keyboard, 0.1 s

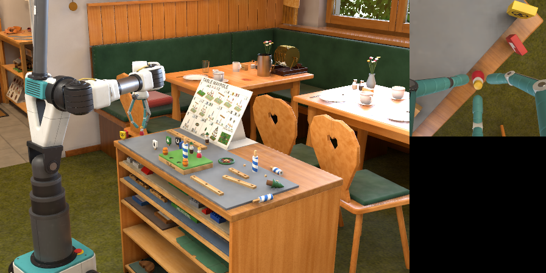R -323 811 2554, 0 100 0, -72 0 70, 30, tips 0 -22 199, 19 11 199, -19 11 199. Base. Camera 1628, 0 32 95, 100 0 0

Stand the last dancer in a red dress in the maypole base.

> f5 x1
